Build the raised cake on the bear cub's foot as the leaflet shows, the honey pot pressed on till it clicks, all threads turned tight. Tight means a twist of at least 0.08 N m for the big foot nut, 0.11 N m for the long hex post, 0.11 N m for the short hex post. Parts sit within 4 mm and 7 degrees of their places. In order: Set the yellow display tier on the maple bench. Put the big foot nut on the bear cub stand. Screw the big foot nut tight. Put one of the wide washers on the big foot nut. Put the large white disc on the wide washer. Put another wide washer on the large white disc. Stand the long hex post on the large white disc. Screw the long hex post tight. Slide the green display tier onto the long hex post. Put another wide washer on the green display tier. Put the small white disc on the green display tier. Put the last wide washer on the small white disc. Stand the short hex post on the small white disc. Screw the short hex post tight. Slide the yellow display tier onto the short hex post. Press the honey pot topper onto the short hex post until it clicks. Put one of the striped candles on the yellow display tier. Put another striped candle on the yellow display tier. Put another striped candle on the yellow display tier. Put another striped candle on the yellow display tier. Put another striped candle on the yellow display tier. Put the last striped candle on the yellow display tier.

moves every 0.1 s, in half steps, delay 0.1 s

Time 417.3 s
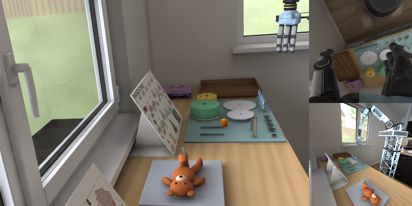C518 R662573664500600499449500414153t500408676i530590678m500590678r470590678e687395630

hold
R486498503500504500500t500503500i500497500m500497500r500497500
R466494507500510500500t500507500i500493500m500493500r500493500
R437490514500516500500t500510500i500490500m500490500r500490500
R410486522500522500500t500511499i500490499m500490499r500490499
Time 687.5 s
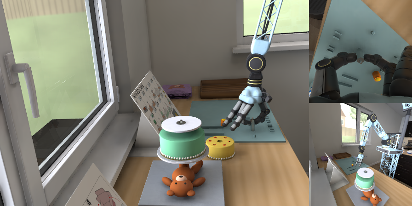C518 R595642589495600498406495465015t500479658i530622660m500517660r470621661e636464582

Rt500500499i500502498m500497498
Rt500503497i500499500m500494496r500501499
Rt500507496i500495504m500491494r500497503
Ri500493506r500493505
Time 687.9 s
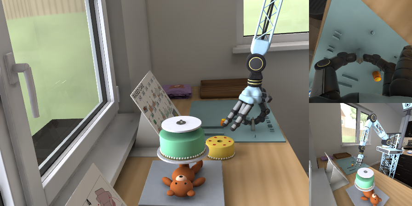C518 R595642589495600498406495465013t500479657i530617663m500515659r470619662e636464582

Rt500508497i500494505m500490495r500492506
Ri500495503m500490496r500493505
Ri500495503r500492505
Rr500493505
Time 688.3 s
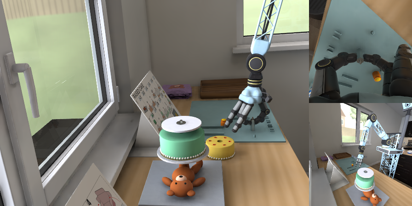C518 R595642589495600498406495465012t500480657i530607671m500515660r470610669e636464582

Ri500501499m500489495r500493504
R500498500
R500488500r500499500
R500474500r500497501
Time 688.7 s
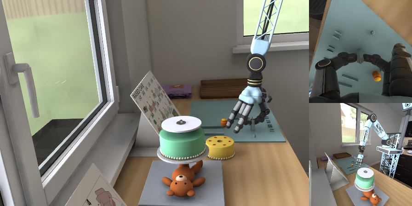C518 R595642589495600498406495465012t500480657i530602674m500515660r470603673e637463581

R499460496500496500500r500496502
R492452490500492500500
R475450473500482500500r500495502
R460452458500470500500e510476464
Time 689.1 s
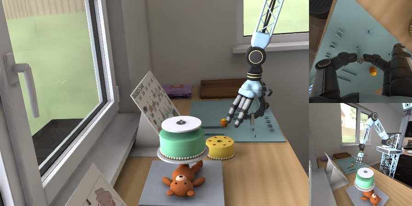C518 R593633586495600498409494459012t500480657i530602674m500515660r470599675e642457579

R450458449502462499500e503484464
R447460446502462499500r500498501e503490473
R447462446500462500500e502492482
R447462447500462500500e499494485
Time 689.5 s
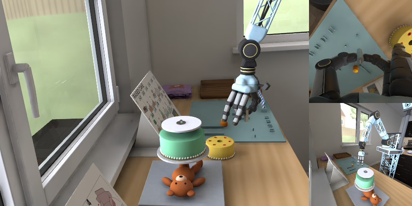C518 R583624575496600497423495436012t500480657i530602674m500515660r470596676e643454572

R447464446500462500500e498498488
R449464445500462500500e498500488
R447464447498462501500e496502491
R447462447498460501500
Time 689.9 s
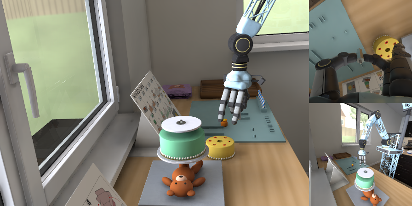C518 R572617564497600496444495417012t500480657i530602674m500515660r470595676e642454569

R447464447500460500500
R449464447500462500500
R449464445500462500500
R447462447500462500500
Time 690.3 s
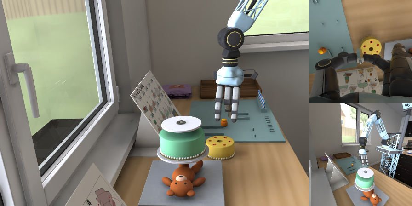C518 R561609553498600496470495405012t500480657i530602674m500515660r470595676e640455568

R447462446500462500500
R447462446500462500500
R449464445500462500500
R447464447500462500500
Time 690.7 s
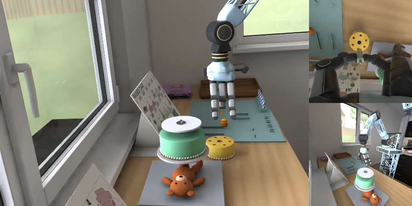C518 R550602542500600496497496400012t500480657i530602674m500515660r470595676e636458566

R447464447498462501500
R447462447498462501500
R449464447500462500500
R449464445500462500500
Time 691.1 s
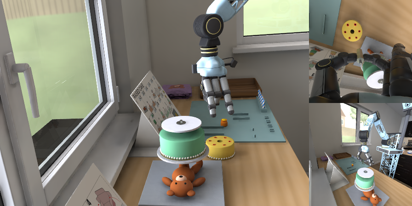C518 R539594530502600495525495403012t500480657i530602674m500515660r470595676e631462564

R449468445500462500500
R447468447501462502500
R447472447501462502500
R447472446501462502500
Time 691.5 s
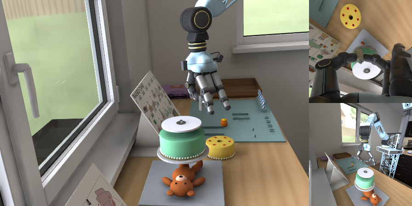C518 R529588519503600496551495414012t500480657i530602674m500515660r470595676e624469560

R449476445500462500500
R447478446500462500500
R447482447498462501500
R450488449499462503500
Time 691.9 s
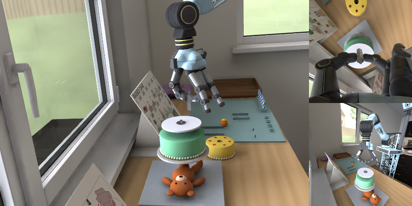C518 R518583508504600496572494431012t500480657i530602674m500515660r470595676e616478554

R464508462501472502500
R477524474501482502500
R490522491
R497506497
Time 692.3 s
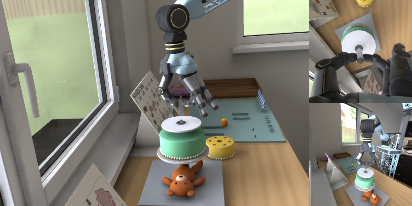C518 R512586502504600497582495443012t500480657i530602674m500515660r470595676e611486550

hold
hold
hold
hold
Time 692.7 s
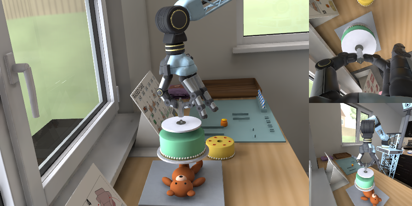C518 R512586502504600497582495443012t500480657i530602674m500515660r470595676e611485550

hold
hold
R500506500499500496500
R498512501496500495500
R497516499
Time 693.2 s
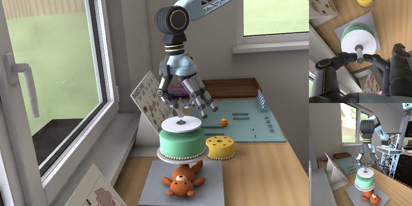C518 R512587502506600496582493443012t500480657i530602674m500515660r470595676e610487550

R500512500499500498500
R502508499
R500508500
hold
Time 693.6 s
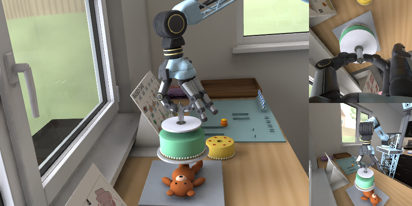C518 R512590501507600496582492443012t500480657i530602674m500515660r470595676e609489550

R501500502
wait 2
R501500502500506500500
R501500502500514500500
R500500500500530500500
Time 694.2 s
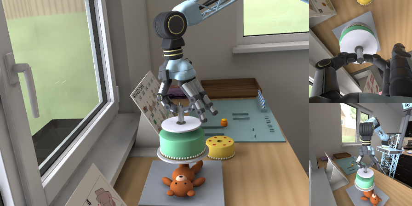C518 R512590501506600495580492441012t500480657i530602674m500515660r470595676e609488550

R500500500500546500500
R500500500498568501500
R500500500498584501500
R500500500500592500500
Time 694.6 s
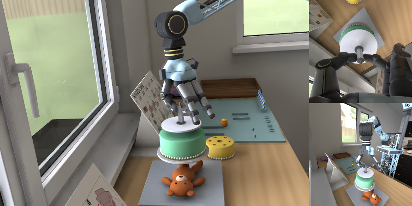C518 R511590501504600493551492415012t500480657i530602674m500515660r470595676e611485548

R500500500500594500500
R500500500500594500500
R500498500498592501500
R500500500498592501500
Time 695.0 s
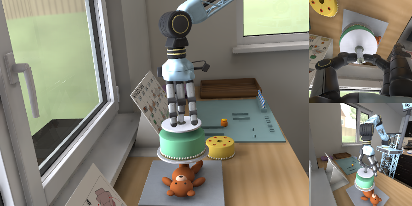C518 R511590501499600493487493401012t500480657i530602674m500515660r470595676e614479543

R498498501498594501500
R498500501499592498500
R500500500499592498500
R500498500500592500500
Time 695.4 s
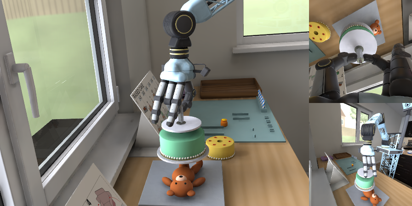C518 R511590502495600494428492431012t500480657i530602674m500515660r470595676e617475535

R500498500500594500500
R500500500500594500500
R500498500500592500500
R500498500500592500500
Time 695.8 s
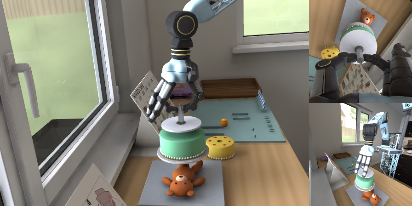C518 R511590502492600499401492492012t500480657i530602674m500515660r470595676e619473526

R500500500500592500500
R500498500500592500500
R500498500500594500500
R500500500500594500500
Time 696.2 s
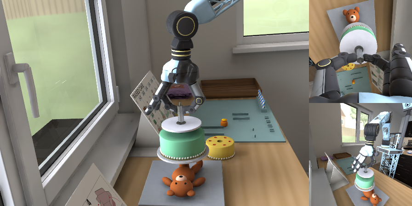C518 R511590502493600504417492555012t500480657i530602674m500515660r470595676e620474516

R500500500500592500500
R500500500500592500500
R500500500499594498500
R500500500499594498500
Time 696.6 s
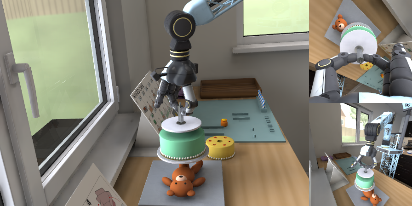C518 R511590503497600507470492595012t500480657i530602674m500515660r470595676e620478509

R500500500499592498500t500506497m500489493
R499500498500594500500
R500500500500596500500
R501500497499596498500
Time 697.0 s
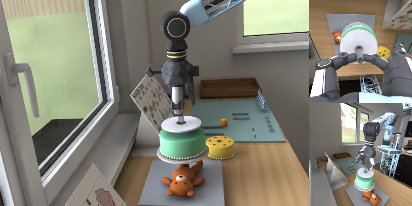C518 R512590503502600507537493593012t500480657i530602674m500515660r470595676e619482503

R500500500499598498500
R500500500499588498500
R502500499500566500500
R500500500500542500500
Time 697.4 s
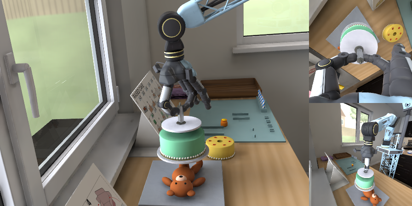C518 R512590502506600504586492551012t500480657i530602674m500515660r470595676e618486500

hold
R500500500499504498500
hold
hold
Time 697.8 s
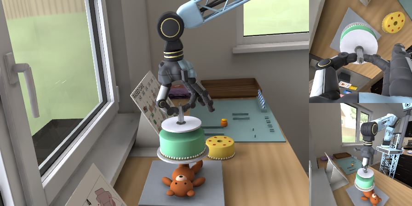C518 R512590502507600503592492539012t500480657i530602674m500515659r470595676e617486500

R500500500500498500500t500503499i500503498m500493497
R500500500500496500500t500501500i500501500m500499500
R501498502500494500500t500499500m500501500
R501500502500488500500i500501499
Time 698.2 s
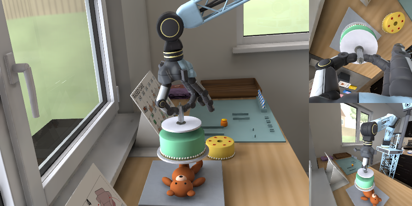C518 R512590502507600503591492541013t500480658i530602674m500516660r470595676e618486500

R501500502500472500500t500499499m500500499
R501500502500454500500t500498500m500501500
R499500503500432500500t500495500i500502499m500506500r500505497
R500498500501416502500t500493501i500513492m500508500r500516491
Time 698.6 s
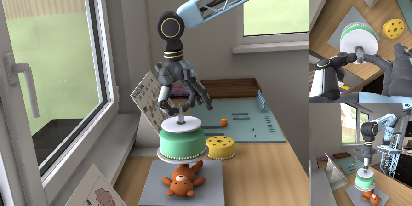C518 R512590503506600505578492562017t500478657i530602674m500518660r470595676e618485502

R500498500501408502500t500494500i500515490r500520489
R500498500501406502500t500498500i500510493m500503500r500519488
R499500503500404500500t500501500i500506495r500514489
R499500503500404500500i500506495m500499500r500506495
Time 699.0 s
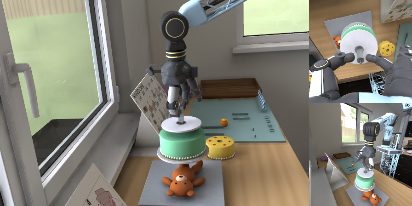C518 R511590503501600507523492597029t500473657i530615665m500525660r470616664e619480506

R500498500500406500500i500508493r500504496
R500496500500406500500i500508493
R498498501500406500500r500505496
R498500501498406501500r500505496
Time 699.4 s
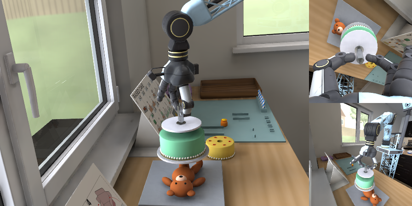C518 R511590503497600507456493589027t500474658i530623658m500524660r470616665e619477512

R500500500498408501500r500505496
R500496500500408500500r500505496
R502500499500408500500r500504496
R500500500500410500500
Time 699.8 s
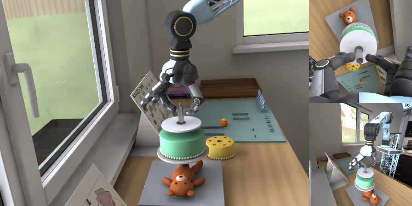C518 R511590502494600503409493542027t500474658i530625657m500524660r470621660e619474521

R501498502500412500500r500504496
R500498500500410500500r500503497
R499500498500410500500
R500500500500410500500
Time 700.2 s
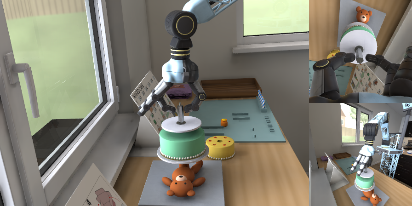C518 R511590502494600499403493478027t500474658i530625657m500524660r470621661e618474530

R502498499500410500500r500503497
R502500499500410500500
R500500500500410500500r500503497
R500500500502408499500r500503497
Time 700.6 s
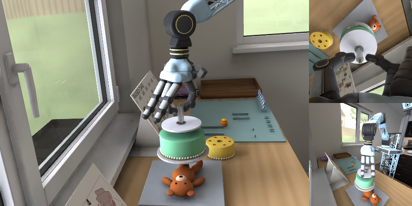C518 R511590501496600495437494423027t500474658i530625657m500524660r470619662e616477538

R503498501502406499500r500503497
R504500500502406499500r500506494
R503500501500406500500
R502500499500406500500
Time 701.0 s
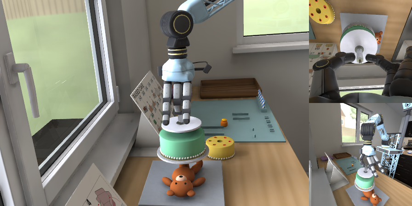C518 R511590501500600495499495400027t500474658i530625657m500524660r470618663e613481544

R501502502500406500500
R500502500502406499500
R501500502502410499500
R502500499500426500500
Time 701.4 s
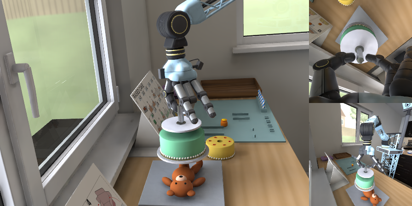C518 R511590502503600496563495422027t500474658i530625657m500524660r470619662e610486549

R503498501500448500500
R503500501500474500500
R500500500
R500500500500500500500
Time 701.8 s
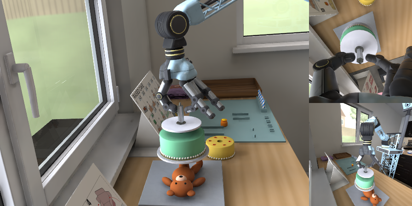C518 R512590502505600497584495446027t500474658i530625657m500524660r470619662e610487550

hold
hold
hold
R500500500500502500500t500503500m500497500
R500500500500504500500t500505500m500495500
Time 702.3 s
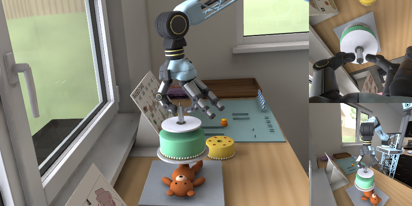C518 R512590502505600497584495446026t500474658i530625657m500523660r470619662e610487550

R502500499500506500500
R502500499500506500500t500504500m500495500
R500498500500506500500t500503500m500495500
R500500500500506500500t500498500m500495500
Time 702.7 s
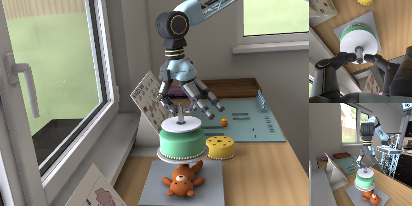C518 R512590502504600497581495442016t500478658i530625657m500517660r470619662e610487550

R500500500500506500500m500495500
R502500499500510500500t500501499i500499501m500498499
R500500500500526500500t500505498i500495505m500495497r500503498
R498500501500544500500t500508496i500493506m500491494r500499501
